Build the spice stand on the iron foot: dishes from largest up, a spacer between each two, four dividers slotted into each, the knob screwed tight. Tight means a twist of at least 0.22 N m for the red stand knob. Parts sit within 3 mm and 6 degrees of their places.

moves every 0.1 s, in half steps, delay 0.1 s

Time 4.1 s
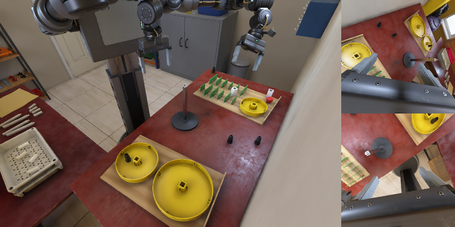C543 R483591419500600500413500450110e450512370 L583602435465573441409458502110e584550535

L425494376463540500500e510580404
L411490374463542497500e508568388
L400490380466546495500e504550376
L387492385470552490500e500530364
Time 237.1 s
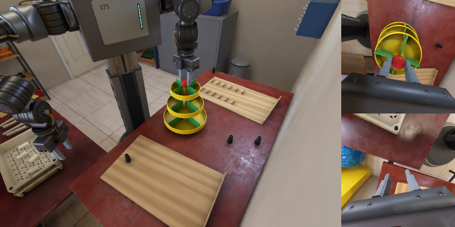C543 R393639347500600500510500599040e339541350 L514609418499600501569501428033e566514437

hold
L500500500500506500518
hold
hold
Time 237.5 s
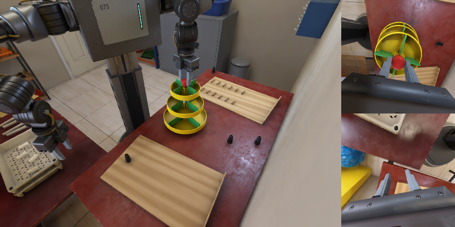C543 R393639347500600500510500599040e339541350 L514609418499600501566501425033e566514437

hold
hold
hold
hold
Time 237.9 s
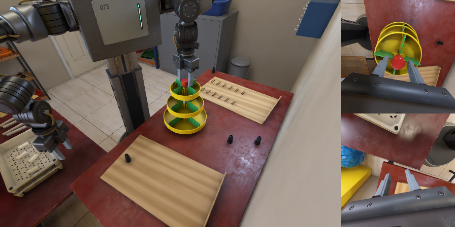C543 R393639347500600500510500599040e339541350 L514609418499600501565501424051e565514437

hold
L501488502
L501474502
L504462502e497462517
L511458505499500498528
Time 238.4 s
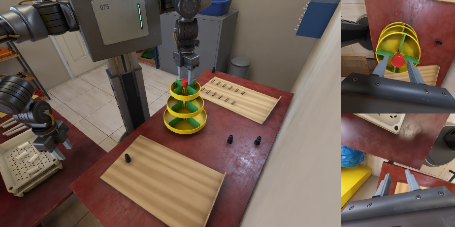C543 R393639347500600500510500599040e339541350 L514605418499600501565501424051e566511438

L529472513
L552490524
L576496534
L590492539
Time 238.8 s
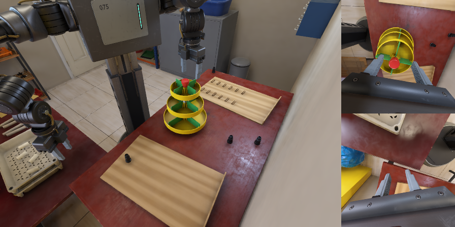C543 R392639347500600500510500599040e339541350 L522600422500600500564500424079e570506446

L592488542
L589486544e546500605
L578488540e527486592
L564490530e516484573
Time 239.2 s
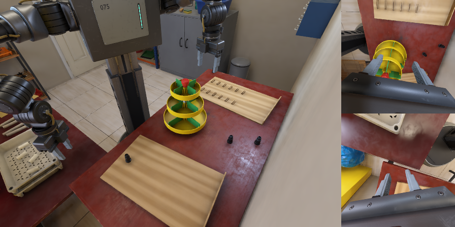C543 R393639347500600500510500599040e339541350 L542598431499600500565500424079e582508468

L544494520
L527496513
hold
hold
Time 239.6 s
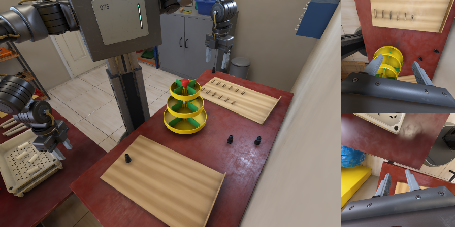C543 R393639347500600500510500599040e339541350 L550597435499600500565500424079e585506480

hold
L500500500
hold
hold
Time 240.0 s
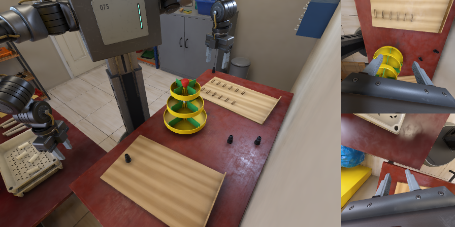C543 R393639347500600500510500599040e339541350 L550597435500600500565500424079e585506480

hold
hold
hold
hold
